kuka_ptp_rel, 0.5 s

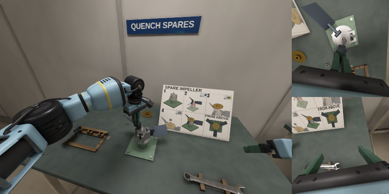R joints 62 71 -22 128 -116 87 42, 488 -376 184, 57 0 -82, 0 -100 0, 110. L joints 117 15 -84 59 -92 96 -83, 627 118 149, -1 0 -100, -79 61 1, 8. Torso joints 422. Base. Head 7 27. Camera 197 11 519, 88 11 -45, 12 -99 0

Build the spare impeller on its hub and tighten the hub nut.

L: PTP_REL {A1 -1.03, A2 0.25, A3 -0.40, A4 0.29, A5 -0.50, A6 -1.06, A7 -0.02}
L: GRIP(0.0)
